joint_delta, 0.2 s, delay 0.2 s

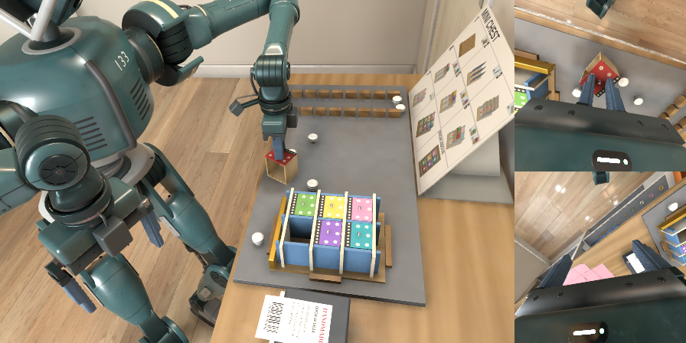R joints 111 52 -89 118 -70 99 -113, 373 -195 257, 0 0 -100, 0 100 0, 110. L joints 99 75 -108 139 -96 82 -89, 297 268 90, 0 0 -100, -46 89 0, 20. Torso joints 360. Base. Camera 749 -303 706, -50 54 -68, 79 60 -11

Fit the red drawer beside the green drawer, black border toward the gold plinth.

L500499500500500500500480 B500500500
